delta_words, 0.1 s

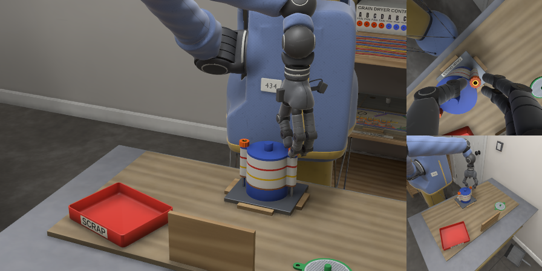R 218 702 1504, 0 100 -1, 34 0 -94, 31, tips 0 -27 176, 15 26 178, -15 26 178. Base. Camera 874, 0 41 91, 100 1 0

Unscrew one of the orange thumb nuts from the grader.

R right 1 down 1 away 1 cw 1 open 1t500500500i500500500m500499500 B500500500
